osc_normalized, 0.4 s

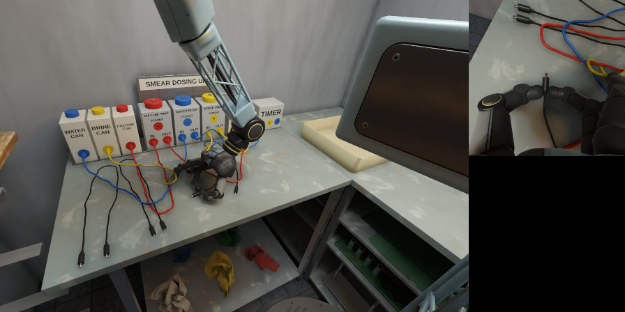R 574 93 808, 14 59 -79, 99 -8 12, 6, tips 0 -18 157, 30 114 165, 0 11 160, -30 119 162. Camera 119 391 1332, 59 -58 -56, -67 -74 7

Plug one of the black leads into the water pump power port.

[0.008, -0.001, 0.062, -0.002, -0.002, -0.008, 1.00, 0.000, 0.087, -0.055, 0.000, -0.025, 0.012, 0.000, -0.127, -0.094, 0.000, -0.009, 0.007]
